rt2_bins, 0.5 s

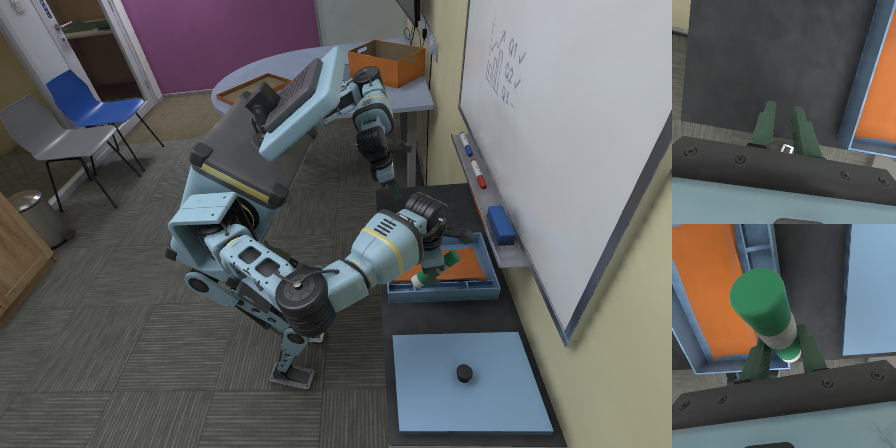R 576 -200 126, 8 7 -99, 25 -97 -5, 32. L 467 140 114, 33 5 -94, 15 -99 0, 21. Base. Camera 563 -837 855, -23 72 -65, 97 20 -13

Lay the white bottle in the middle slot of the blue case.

0 134 159 101 107 185 112 195 128 128 128 128 128 128 207 128 128 128
